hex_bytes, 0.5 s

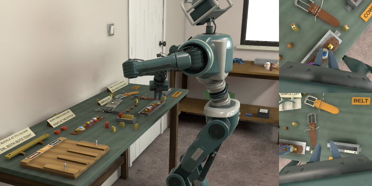R 145 509 2197, -42 91 2, 8 2 100, 30. L 111 582 1989, -5 91 42, 100 1 10, 18. Base. Camera 632, 0 27 96, 100 0 0

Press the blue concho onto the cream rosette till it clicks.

800800800800800800B9F7EC80082E800800800E96800800800
